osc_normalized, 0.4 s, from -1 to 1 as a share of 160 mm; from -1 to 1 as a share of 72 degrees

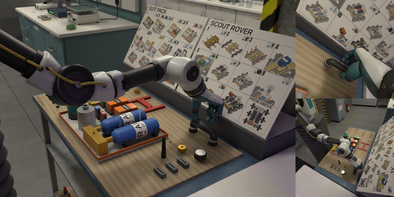R 590 -503 49, 0 0 -100, 94 -35 0, 38, tips 15 20 125, 24 73 125, 6 73 125, -10 40 66, -21 39 60. Base. Camera -228 -887 535, 73 54 -42, 60 -80 0

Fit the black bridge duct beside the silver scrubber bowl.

[-0.003, 0.001, -0.085, 0.000, 0.000, 0.000, 0.22, 0.000, 0.000, 0.000, 0.000, 0.000, 0.000, 0.000, 0.000, 0.000, 0.000, 0.000, 0.000, 0.000, 0.000, 0.000, 0.000, 0.000, 0.000]
